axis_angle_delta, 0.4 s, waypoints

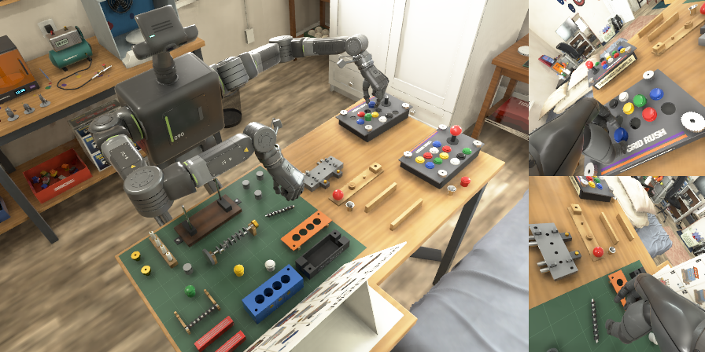R 474 85 896, -21 -12 -97, 84 48 -24, 19, tips 14 23 124, 15 71 126, 6 43 74, -10 41 66, -22 39 60. L 336 646 864, 1 0 -100, -100 0 -1, 12, tips 15 -27 124, 15 -65 126, 7 -45 65, -10 -41 57, -22 -41 52. Base. Camera 1076 -390 1735, -59 40 -70, 64 77 -10

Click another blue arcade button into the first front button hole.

right position: 0.0 0.0 0.0; rotation: 0.47 -0.88 0.03 0.2; gripper: 1.9; thumb: 0.0 0.1 0.0; index: 0.0 0.0 0.1; middle: 0.0 0.0 0.0; ring: 0.0 0.0 -0.1; little: 0.0 0.1 -0.1
left position: 0.0 0.0 0.1; rotation: 0.55 0.83 0.04 0.8; gripper: 1.5; thumb: 0.0 0.1 0.0; index: 0.0 -0.2 0.0; middle: 0.0 0.0 0.0; ring: 0.0 0.0 0.0; little: 0.0 0.0 0.0
base: 0.0 -0.1 0.0
